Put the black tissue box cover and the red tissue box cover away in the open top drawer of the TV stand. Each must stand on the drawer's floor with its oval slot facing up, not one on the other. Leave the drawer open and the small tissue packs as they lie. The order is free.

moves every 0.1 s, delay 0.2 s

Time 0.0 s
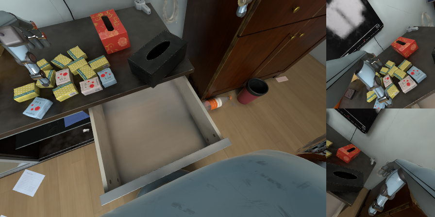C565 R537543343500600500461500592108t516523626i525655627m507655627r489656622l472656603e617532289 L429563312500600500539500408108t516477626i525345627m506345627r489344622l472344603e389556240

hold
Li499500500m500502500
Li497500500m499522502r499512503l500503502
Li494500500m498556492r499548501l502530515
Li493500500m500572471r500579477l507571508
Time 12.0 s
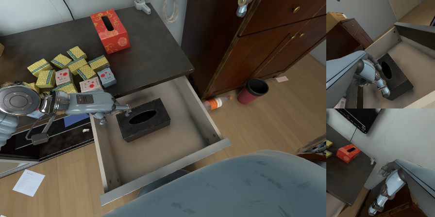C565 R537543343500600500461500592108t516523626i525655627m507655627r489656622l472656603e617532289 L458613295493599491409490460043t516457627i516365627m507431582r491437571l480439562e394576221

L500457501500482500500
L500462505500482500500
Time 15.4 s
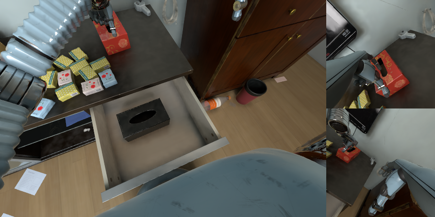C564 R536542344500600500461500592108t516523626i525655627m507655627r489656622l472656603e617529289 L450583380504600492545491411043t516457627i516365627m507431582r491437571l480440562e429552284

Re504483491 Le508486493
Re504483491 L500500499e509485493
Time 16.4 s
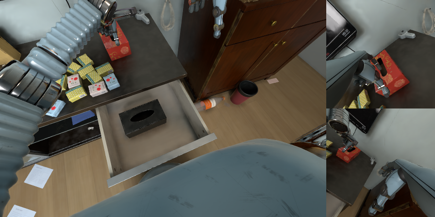C565 R530559351500600500462500592108t516523626i525655627m507655627r489656622l472656603e614532288 L445600387504600492544491411043t516457627i516365627m507431582r491437571l480440562e430557286

L500498500
L500500500t500494500i500506500
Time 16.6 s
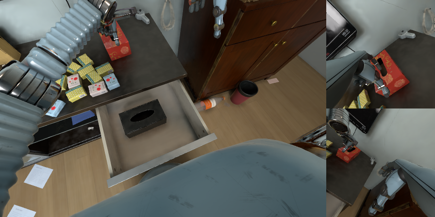C565 R531559350500600500462500592108t516523626i525655627m507655627r489656622l472656603e614532288 L445600387504600492544491411043t516457627i516365627m507431582r491437571l480440562e430557286

L500509501t500499500i500502500
L499519501t500496501i500506501m500501498r499500499l500500499
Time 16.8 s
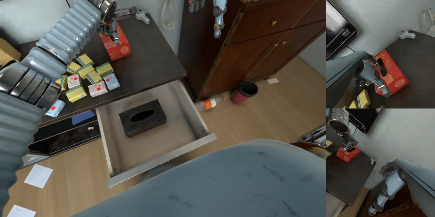C565 R531559350500600500462500592108t516523626i525655627m507655627r489656622l472656603e614532288 L445600387504600492544491411043t516457628i516365627m507431582r491437571l480440562e430557286

L499522501t500495500i500505500m500500499r499500500l500500501
L500519500t500496500
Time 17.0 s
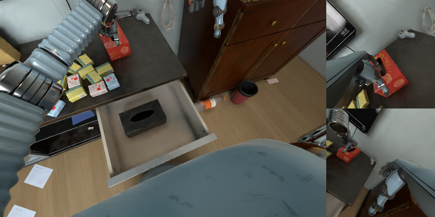C565 R531559350500600500462500592108t516523626i525655627m507655627r489656622l472656603e614532288 L445601387504600492544491411038t516454628i516368627m507431582r491437571l480440562e430557286

L500510499t500497500i500504500l501500501
L500503499t500496500i500503500m500501500
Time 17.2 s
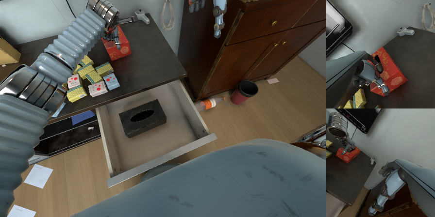C565 R531559350500600500462500592108t516523626i525655627m507655627r489656622l472656603e614532287 L444607388504600492544491411034t516452628i516372627m507431582r490437571l479439562e432559286

Lt500499500m500501499r500500499l501500499
Lt499498500i500502500m500501496r500500496l501500497
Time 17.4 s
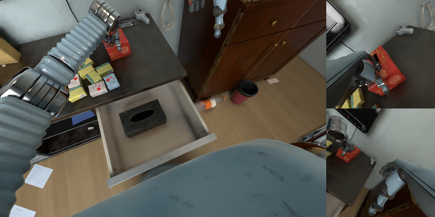C565 R531559350500600500462500592108t516523626i525655627m507655627r489656622l472656603e614532288 L444609388504600492544491411032t517450628i516374627m507430582r490437572l479439563e432560285

Lt499496500i500505500m500501500r501500500l501500500
Li500505500r500500501
Li500505500
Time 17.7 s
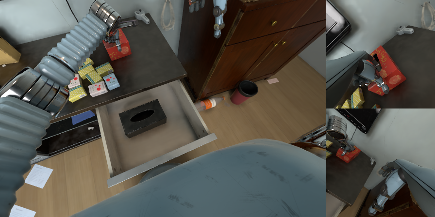C565 R531559350500600500462500592108t516523626i525655627m507655627r489656622l472656603e614532288 L445609388504600492544491411029t516449628i516376627m507430580r490437570l479439561e432560285

Lt500497499i500505500
Lt500497499i500505500
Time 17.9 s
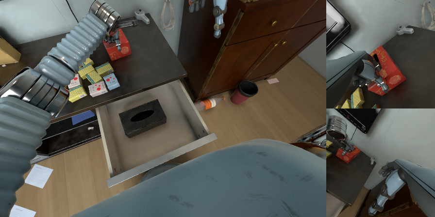C565 R531559350500600500462500592108t516523626i525655627m507655627r489656622l472656603e614532288 L445609388504600492544491411025t516446628i516380627m507431582r491437571l480440562e432560285

Lt500496499i500505500
Lt500495499i500505500
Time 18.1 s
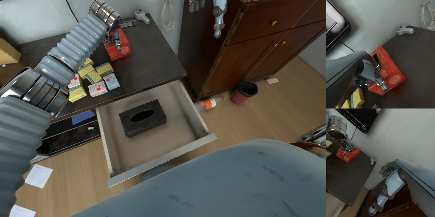C565 R531559350500600500462500592108t516523626i525655627m507655627r489656622l472656603e614532288 L445609388504600492544491411022t517445628i516383627m507431582r491437572l480439562e432560285

Lt499495499i500505500
Lt499495499i500499500
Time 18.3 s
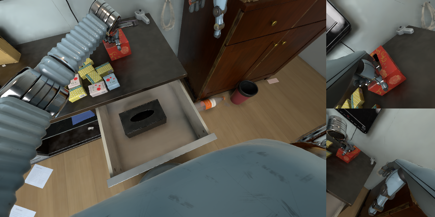C565 R531559350500600500462500592108t516523626i525655627m507655627r489656622l472656603e614532288 L445609388504600492544491411018t517443628i516386627m507431582r491437572l480439562e432560285

Lt499495499i500498500
Lt499495499
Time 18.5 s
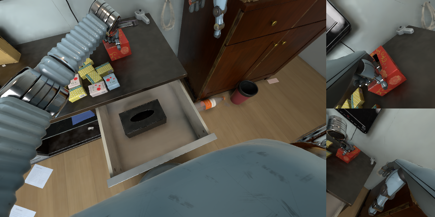C565 R531559350500600500462500592108t516523626i525655627m507655627r489656622l472656603e614532288 L445609388504600492544491411012t517438627i516389627m507431582r491437572l480439562e432560285

Lt499495500
Lt499499500i500503500m500501499r500500499l500500499
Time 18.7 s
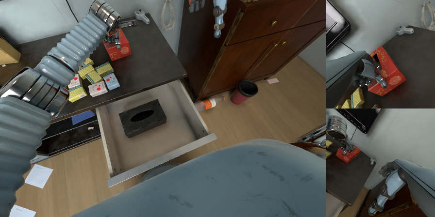C565 R531559350500600500462500592108t516523626i525655627m507655627r489656622l472656603e614532288 L445609388504600492544491411010t517435627i516387627m507431582r491437572l480439562e432560285

Lt500497500i501506499m500501496r500500497l500500497
Lt500495499i501509499r500501496l501500496
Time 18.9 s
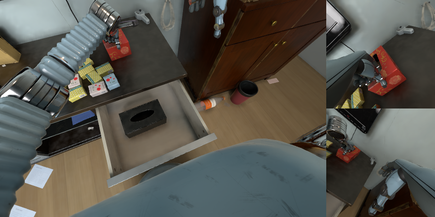C565 R531559350500600500462500592108t516523626i525655627m507655627r489656622l472656603e614532288 L445609388504600492544491411008t517433627i516386627m507431581r491437572l480439562e432560285

Lm501501496r500500496
L500498500t500491499i501509499m501501496r500500496l501500496
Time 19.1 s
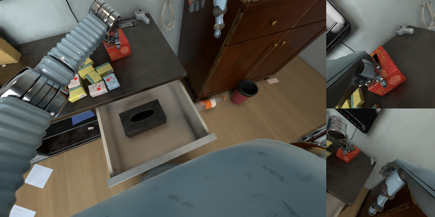C565 R531559350500600500462500592108t516523626i525655627m507655627r489656622l472656603e614532288 L445609388504600492544491411007t517433627i517389627m506431580r491437570l479439560e432560285

L500492500r500500496
L500485500500499501500i501509499r499500496l501500497
